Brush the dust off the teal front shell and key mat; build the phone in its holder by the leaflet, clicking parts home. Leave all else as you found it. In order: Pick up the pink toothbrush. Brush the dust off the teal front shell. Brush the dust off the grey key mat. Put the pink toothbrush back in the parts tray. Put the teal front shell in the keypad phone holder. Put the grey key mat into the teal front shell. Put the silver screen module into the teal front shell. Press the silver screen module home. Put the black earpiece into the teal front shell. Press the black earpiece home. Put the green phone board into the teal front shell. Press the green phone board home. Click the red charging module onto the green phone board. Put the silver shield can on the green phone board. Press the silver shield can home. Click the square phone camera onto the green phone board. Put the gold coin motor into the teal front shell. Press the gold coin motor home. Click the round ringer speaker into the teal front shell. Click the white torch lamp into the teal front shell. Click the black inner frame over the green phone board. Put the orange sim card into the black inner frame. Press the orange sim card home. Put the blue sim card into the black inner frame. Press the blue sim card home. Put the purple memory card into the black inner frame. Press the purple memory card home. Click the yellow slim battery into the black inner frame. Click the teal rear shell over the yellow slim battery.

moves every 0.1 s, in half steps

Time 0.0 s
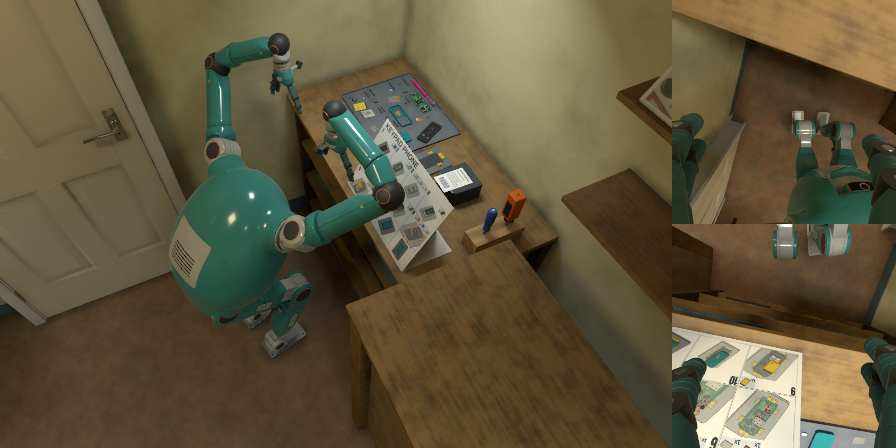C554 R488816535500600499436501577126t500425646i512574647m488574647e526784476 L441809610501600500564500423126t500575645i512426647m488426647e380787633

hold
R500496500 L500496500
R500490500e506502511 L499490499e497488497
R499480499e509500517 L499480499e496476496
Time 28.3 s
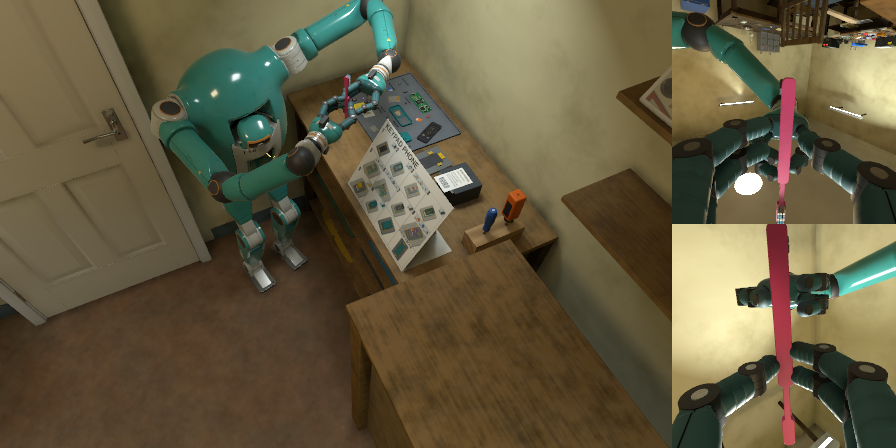C554 R497737517550499587413498550007t500488645i512512646m488512646e408779482 L501746530449500414586501449022t500520646i512481647m488481647e517745654

L534500560
L524500544
L513500524
L507500508
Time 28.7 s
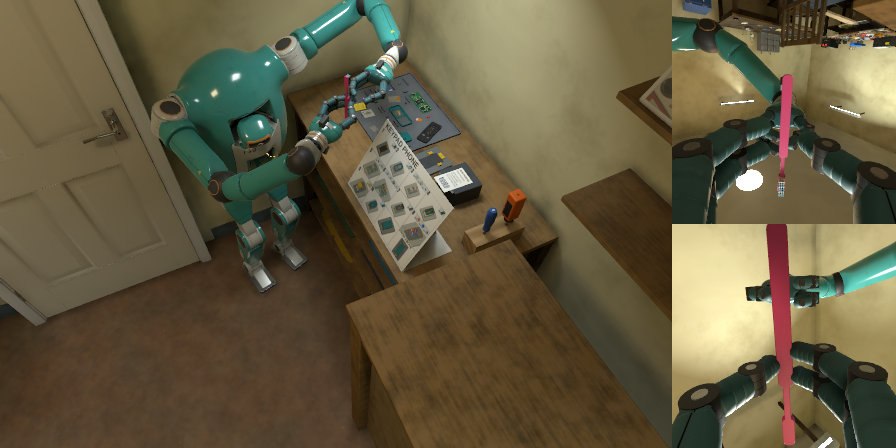C554 R497737517550499587413498550007t500488645i512512646m488512646e408779483 L507746540449500414586501449022t500520646i512481647m488481647e514746661

hold
hold
hold
R476506489501502516500
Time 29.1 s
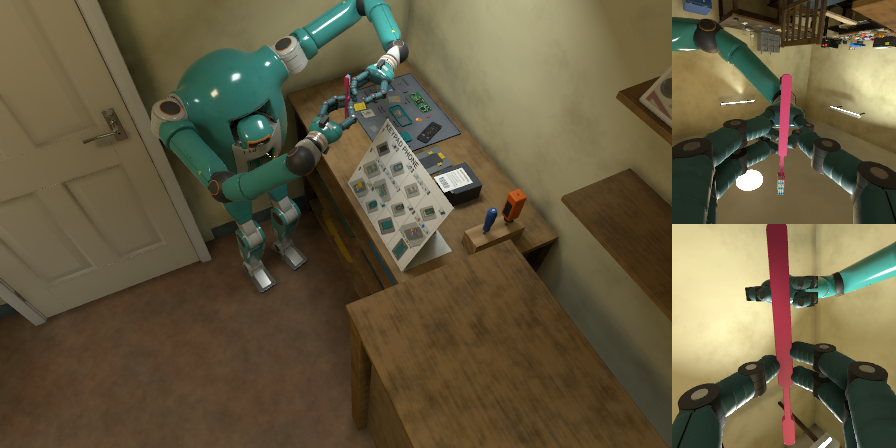C554 R496737517550500587413496550007t500488645i512512646m488512646e408779483 L507746540449500414586501449022t500520646i512481647m488481647e514746661

R447514476505502537500e450496461
R421520461509506557500e422492449
R405524454511508567500e408488446
R397528450511512571500e401482452
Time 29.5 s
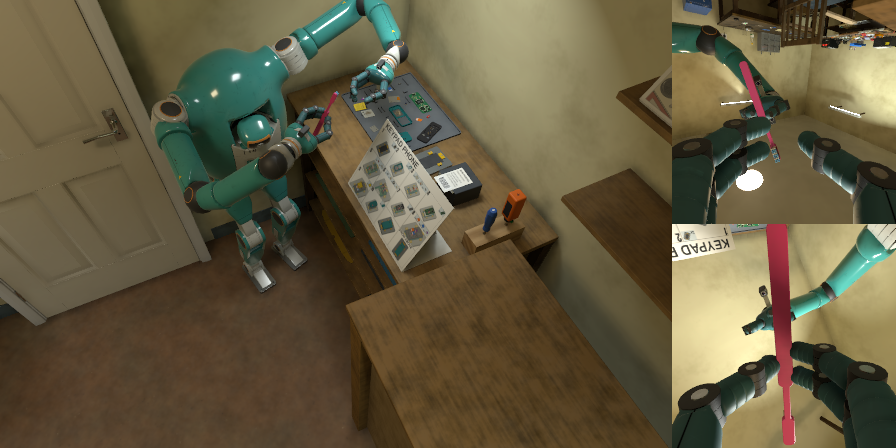C554 R478742508551516584427457553007t500488645i512512646m488512646e393777472 L507746540449500414586501449022t500520646i512481647m488481647e514746661

R397530450512516574500e399478460
R395528451512518574500e398472468
R397530452513522572500e399468475
R397528450512526569500e399466484
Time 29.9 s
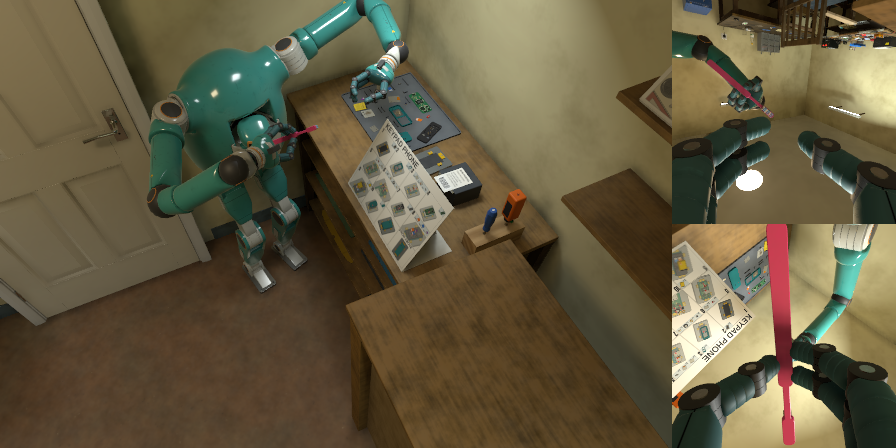C554 R455749497551536578470422555007t500488645i512512646m488512646e370772465 L507746540449500414586501449022t500520646i512481647m488481647e514746661

R397528450512530569500e401464494
R399528451511534567500m500479490e402462501
R399528451511536567500e405462509
R399530451510538564500e409462515
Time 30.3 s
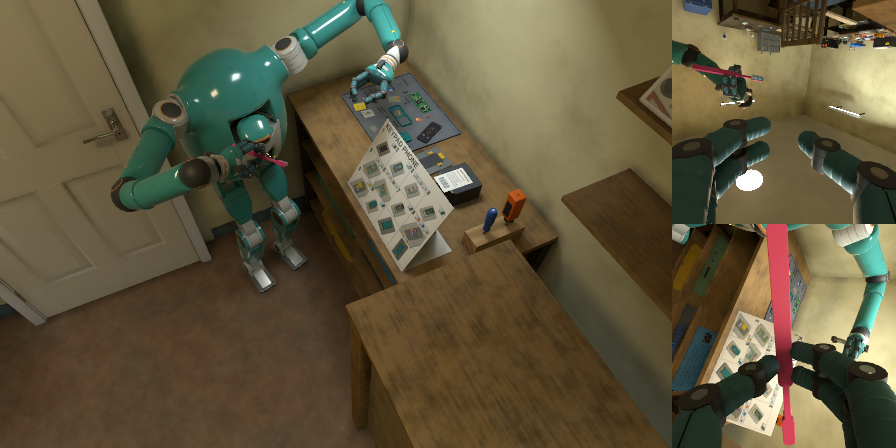C554 R433756486547555569526416548007t500488645i512512646m488512646e348764465 L507746540449500414586501449022t500520646i512481647m488481647e514746661

R398528453509542561500
R398530453508546559500
R399528451506548558500
R399528451507552556500
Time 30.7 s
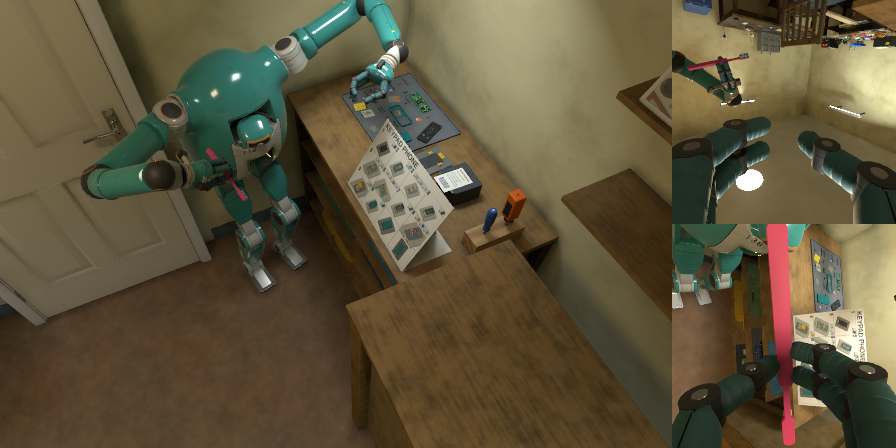C554 R410762475542571557573437525007t500488645i512512646m488512646e329757471 L507746540449500414586501449022t500520646i512481647m488481647e514746661

R399530451506554554500
R399530451503556550500
R399530451502558547500
R399530451502562543500
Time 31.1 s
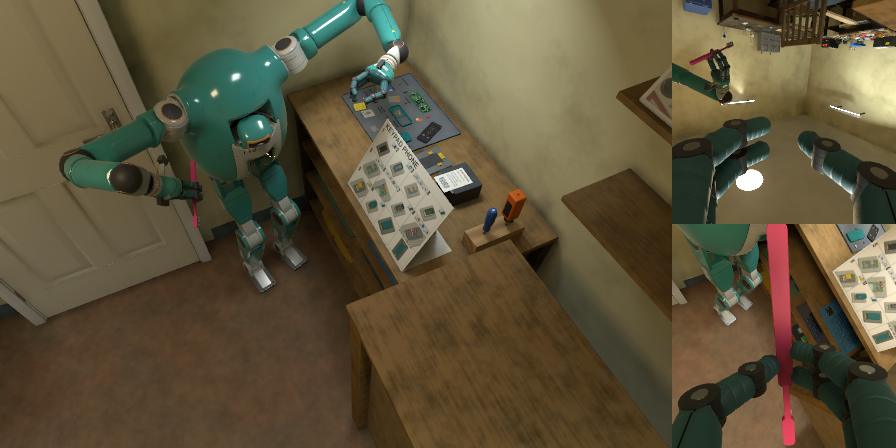C554 R387769464535584542594468485007t500488645i512512646m488512646e314751480 L507746540449500414586501449022t500520646i512481647m488481647e514746661

R399528451500564542500
R398528453498564539500
R403530453497564534500
R414526458496560529500
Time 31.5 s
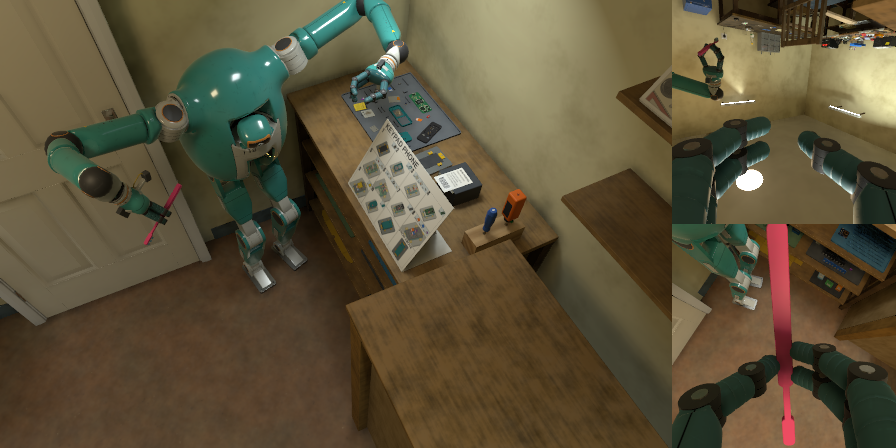C554 R365776454527593526580493441007t500488645i512512646m488512646e303745491 L507746540449500414586501449022t500520646i512481647m488481647e514746661

R426522464496550522500
R446516475497536516500 L500500500
R466510484497524512500
R485504491497512505500
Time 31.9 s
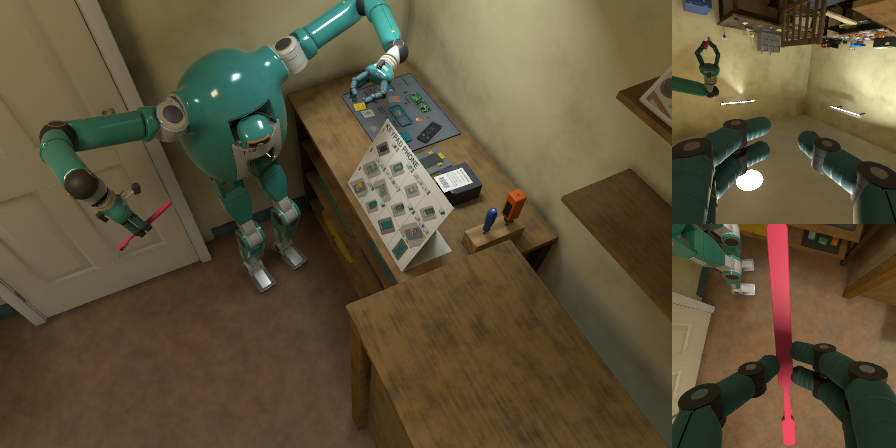C554 R354779449522596517564499423007t500488645i512512646m488512646e299742497 L507746540449500414586501449022t500520646i512481647m488481647e514746661

R495502496
hold
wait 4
R502500501
hold
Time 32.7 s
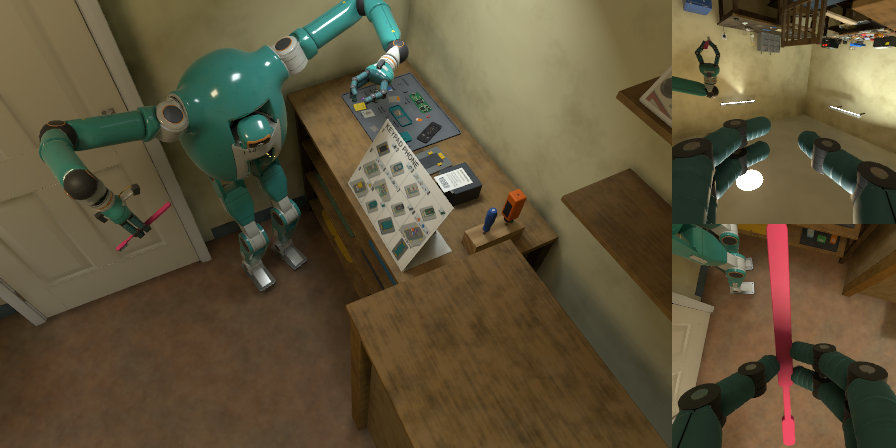C554 R354779448522596517564499423007t500488645i512512646m488512646e299742498 L507746540449500414586501449022t500520646i512481647m488481647e514746661

hold
hold
B502499503
B506495513
R501500498 B513491526
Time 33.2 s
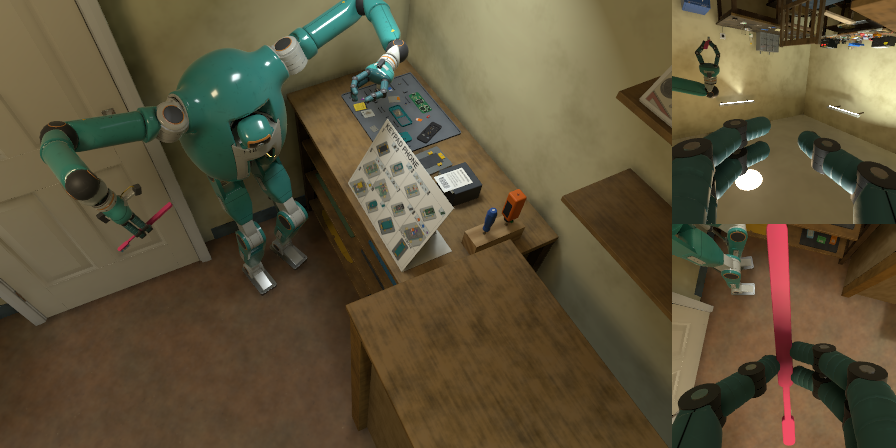C554 R356779447522596517565499424007t500488645i512512646m488512646e301742495 L508746541451500413587501451022t500520646i512481647m488481647e513746662

B519487540
B525483551
B530479561
B534477568
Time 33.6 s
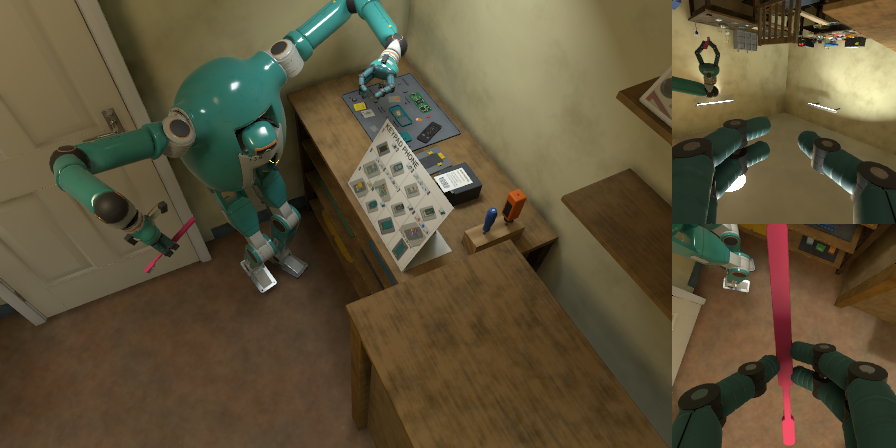C554 R379779430519596520575499434007t500488645i512512646m488512646e317742469 L515746545464500407593501464022t500520646i512481647m488481647e502746666

B536477572
B536476573
B535477572
B534478568
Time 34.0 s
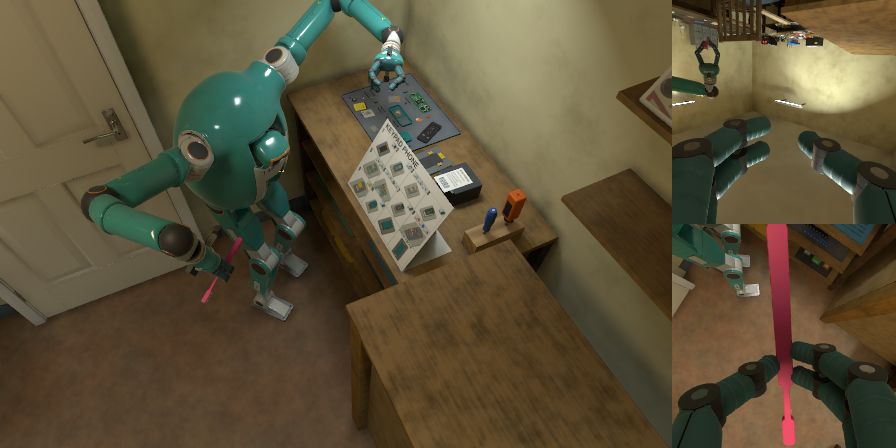C554 R418779411514596524588499453007t500488645i512512646m488512646e349742436 L525746553486501401599501486022t500520646i512481647m488481647e486746668

B531480562
B526483553
Rt500524487i500479490 B520486542
B513490529
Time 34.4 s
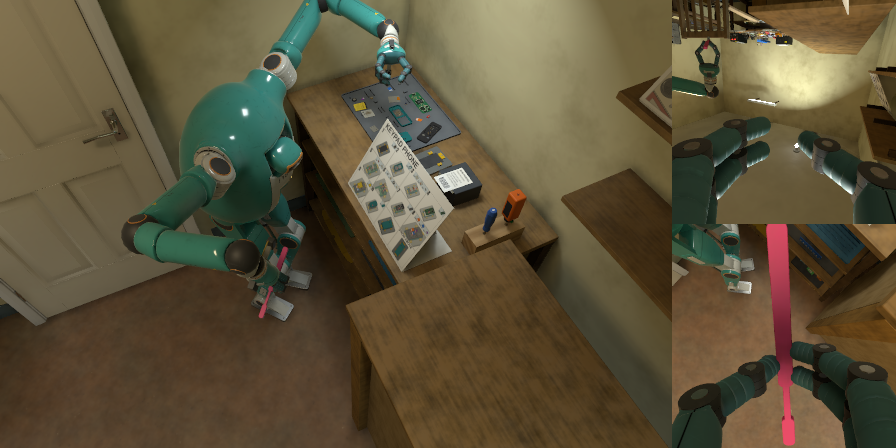C554 R450779402510596526595499468007t500488645i512512646m488512646e377742416 L532746560502501400600501502022t500520646i512481647m488481647e474746668

B507495515
B502497507
B502495510
B504489520
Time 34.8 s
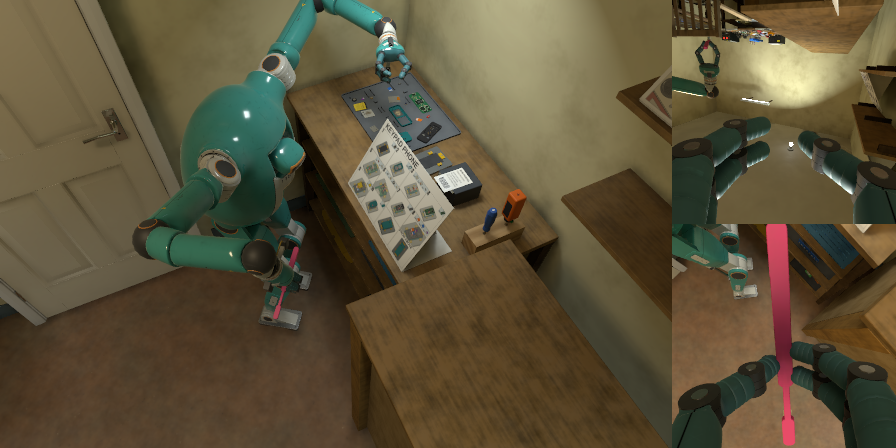C554 R456779402509596526596499472007t500488645i512512646m488512646e383742412 L532746563506500400600501506022t500520646i512481647m488481647e470746667

B507483532
B510477542
B513473551
B515470557
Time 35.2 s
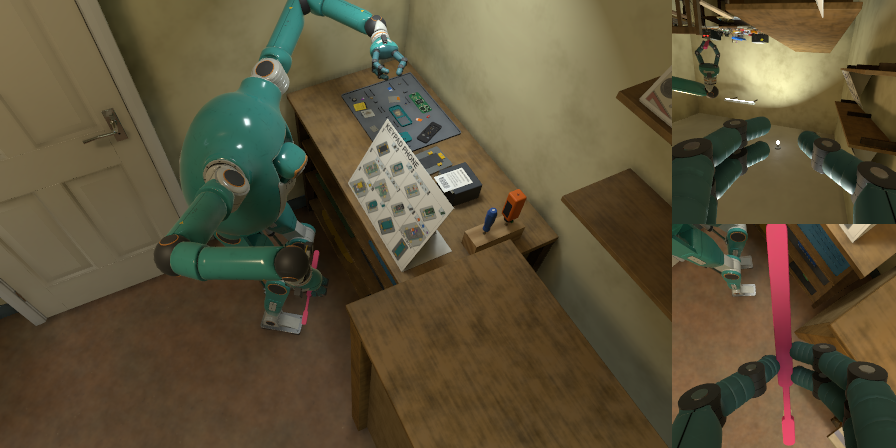C554 R475779398506596527599499483007t500488645i512512646m488512646e401742399 L530746567518500402598501518022t500520646i512481647m488481647e456746664

B516468562
B516466565
B516465566
B516466565
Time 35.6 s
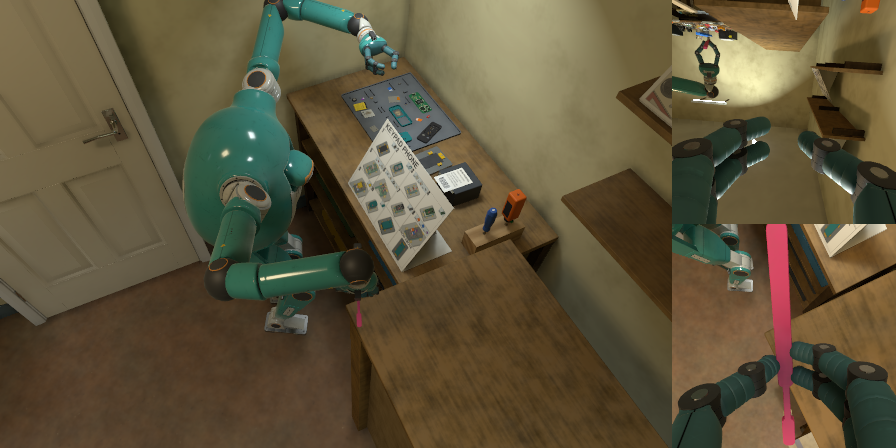C554 R505779397500596528600499503007t500488645i512512646m488512646e433742384 L527746574537500407593501537022t500520646i512481647m488481647e435746654

B515468562
B514471557
B512474550
B510478541
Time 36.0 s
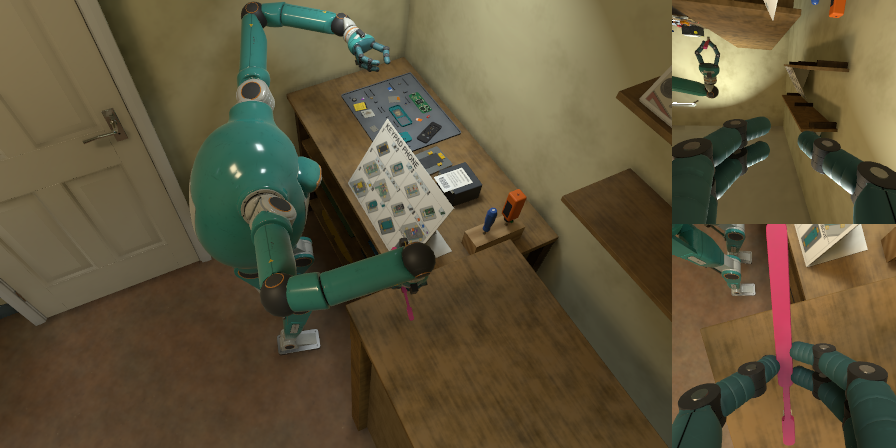C554 R532779401495596527598499520007t500488645i512512646m488512646e463742375 L523746579553500415585501553022t500520646i512481647m488481647e418746641

B507484532
B505489521
B502495510
B500498508
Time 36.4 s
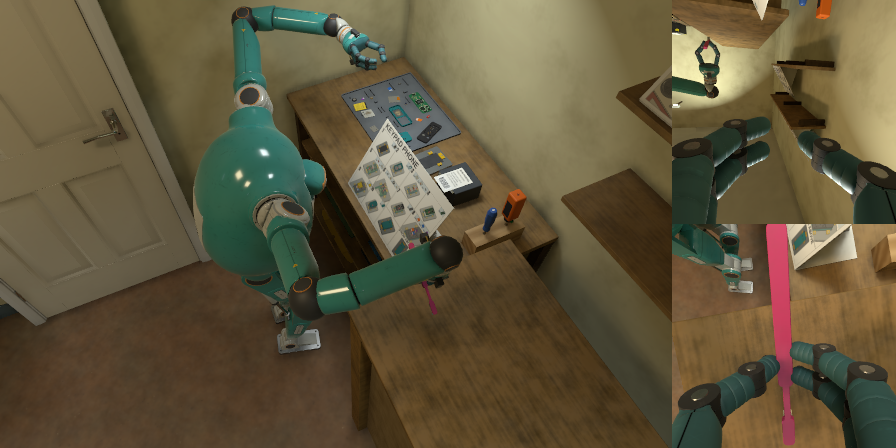C554 R543779404493596527596499527007t500488645i512512646m488512646e475742374 L521746580559501419581501559022t500520646i512481647m488481647e412746636

B500498517
B500495533
B500493547
B500491558
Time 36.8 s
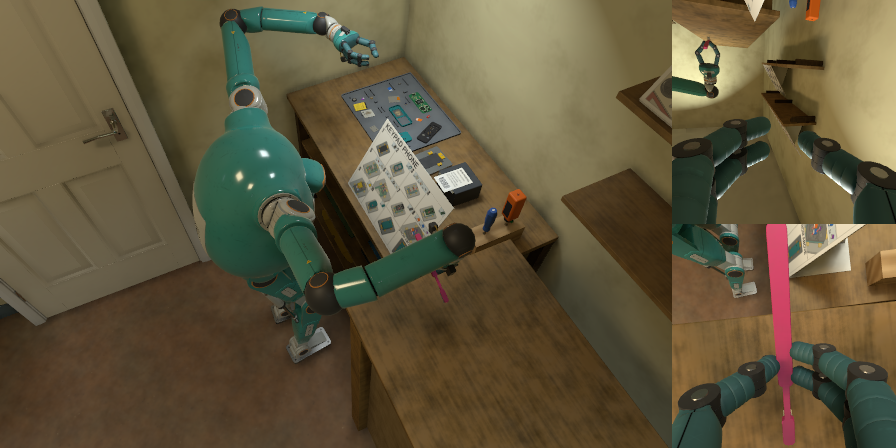C554 R551779413491596526593499536007t500488645i512512646m488512646e487742377 L513746587566500425575501566022t500520646i512481647m488481647e400746632

B500490566
B500490570
B500490569
B500491565
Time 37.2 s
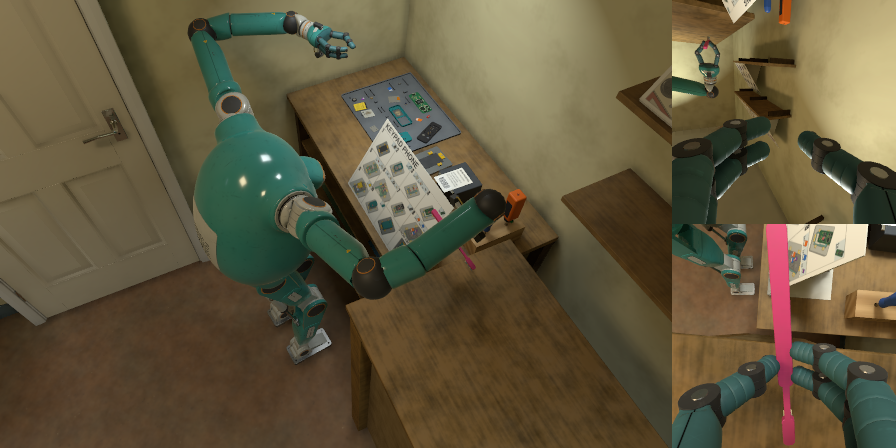C554 R568779436486596524584499554007t500488645i512512646m488512646e513742387 L495746598580500440560501580022t500520646i512481647m488481647e375746619

B500492557
B500493545
B500495531
B500498516
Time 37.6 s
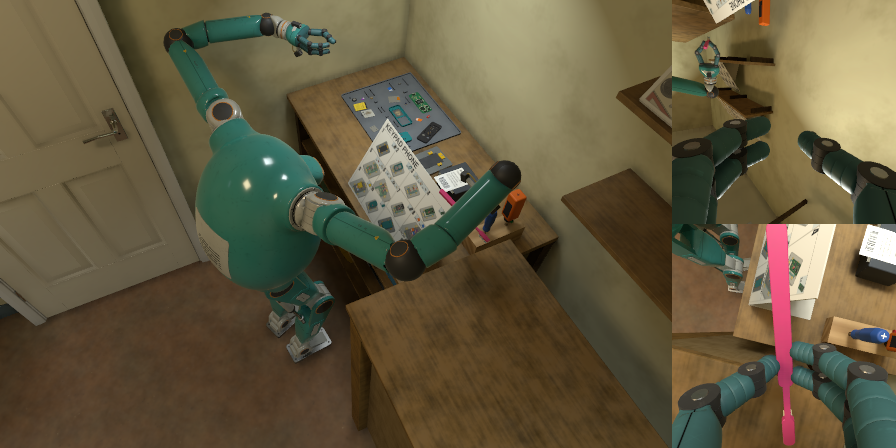C554 R577779453482596522575499566007t500488645i512512646m488512646e529742397 L481746603588500452548501588022t500520646i512481647m488481647e360746607

B500499509
B499498516
B498496531
B497494546
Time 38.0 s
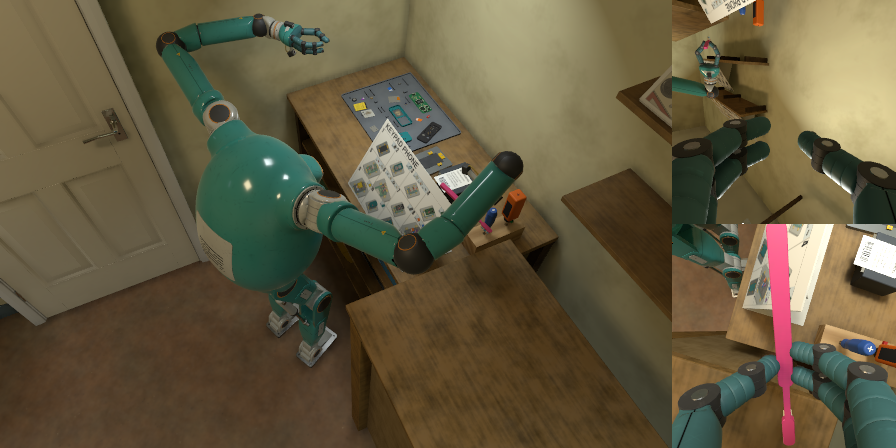C554 R579779460481596521572499570007t500488645i512512646m488512646e534742401 L475746605590500457543501590022t500520646i512481647m488481647e354746602

B496492558
B496491566
B496491569
B496491569
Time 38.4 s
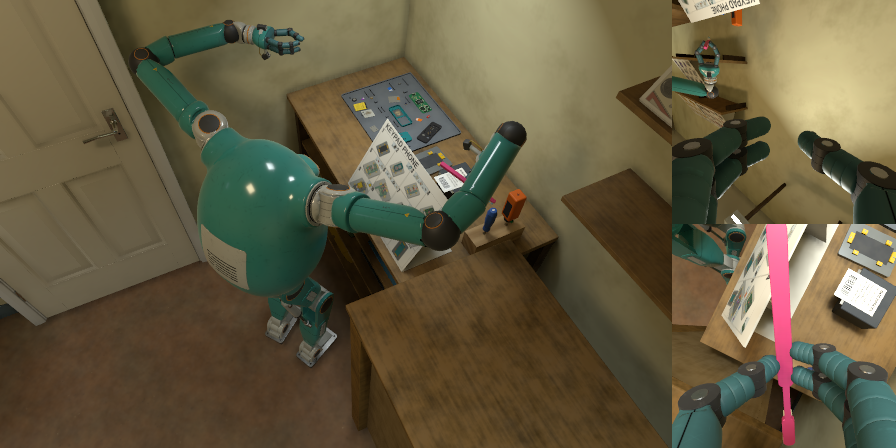C554 R584779484478596517557499582007t500488645i512512646m488512646e551742418 L454746607597500475525501597022t500520646i512481647m488481647e336746580

B496491564
B496493556
B497494545
B498496531
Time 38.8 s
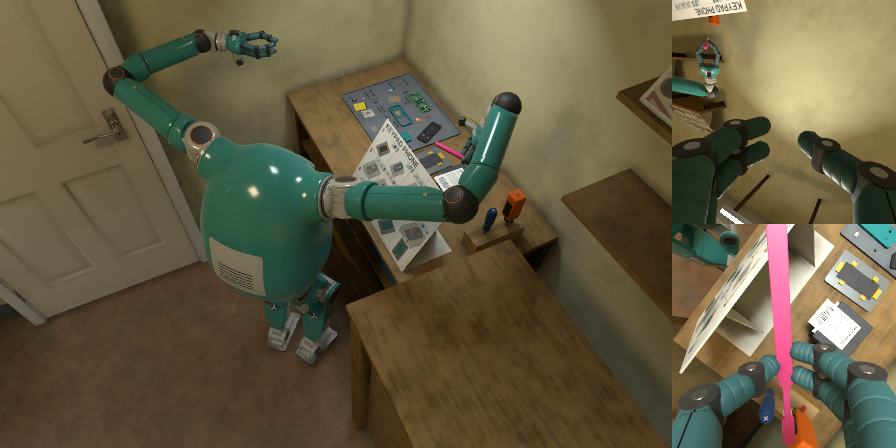C554 R584779507475596512542499591007t500488645i512512646m488512646e564742436 L435746605600500492508501600022t500520646i512481647m488481647e323746558

B499498515
B501500509
B503501517
B505502533
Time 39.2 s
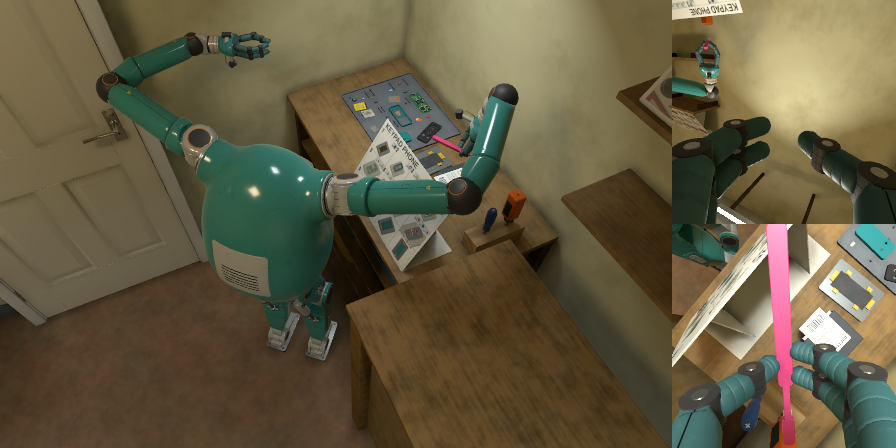C554 R583779514475596512537499593007t500488645i512512646m488512646e566742443 L430746605600500497503501600022t500520646i512481647m488481647e320746553

B508502548
B510502559
B511503566
B511503569
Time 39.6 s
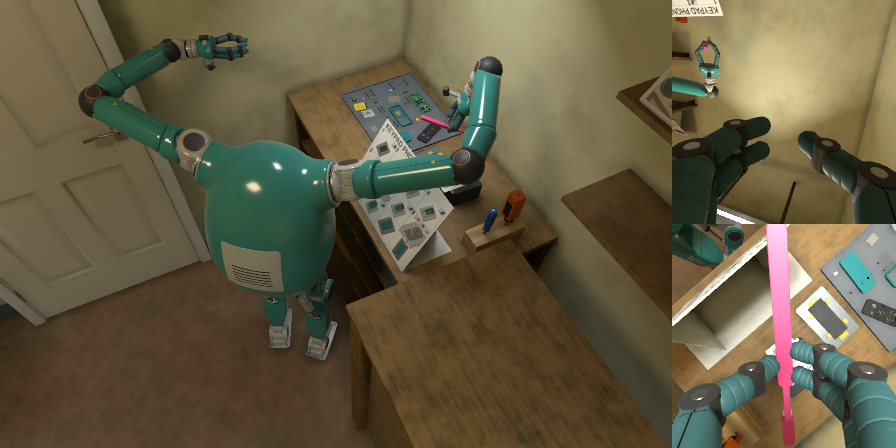C554 R577779543473596507521499598007t500488645i512512646m488512646e572742469 L410746606599501514486501599022t500520646i512481647m488481647e310746536

B511503568
B510503564
B508502555
B506502542
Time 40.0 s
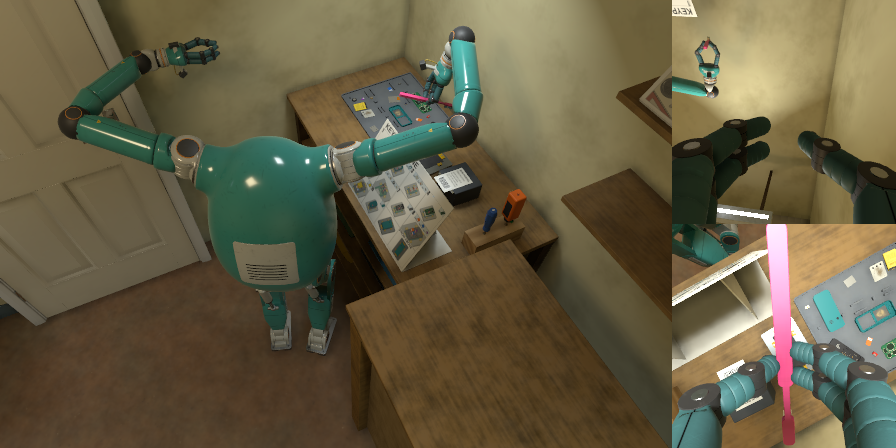C554 R563779573472596501502499600007t500488645i512512646m488512646e573742500 L387746603594500533467501594022t500520646i512481647m488481647e303746515

B504501528
B502500513
B502500509
B504499519
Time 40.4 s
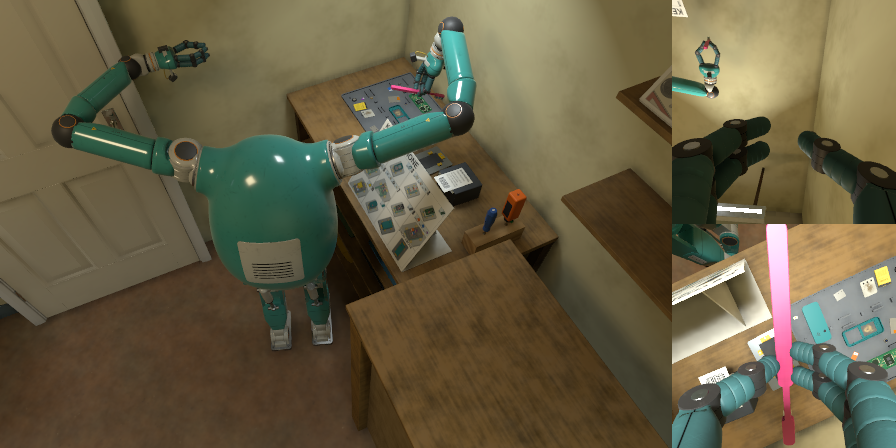C554 R558779581472596500496499600007t500488645i512512646m488512646e572742509 L381746601592500538462501592022t500520646i512481647m488481647e302746508

B506499536
Rm500478489 B508499551
B510498562
B512498568
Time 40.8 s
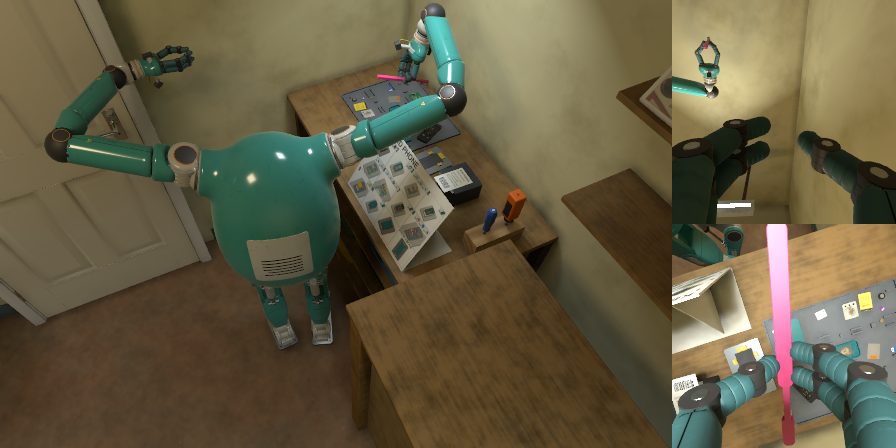C554 R544779601473596496482499598007t500488645i512512646m488512646e569742531 L366746595586500551449501586022t500520646i512481647m488481647e302746492

B512498569
B511498567
B510498561
B509499551
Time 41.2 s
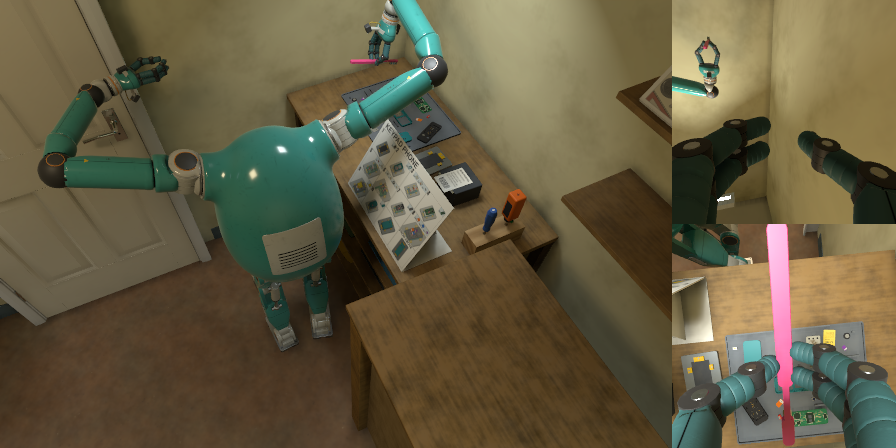C554 R521779625474596490462499593007t500488645i512512646m488512646e559742562 L348746584574500567433501574022t500520646i512481647m488481647e305746469

B506499538
B504499523
hold
hold
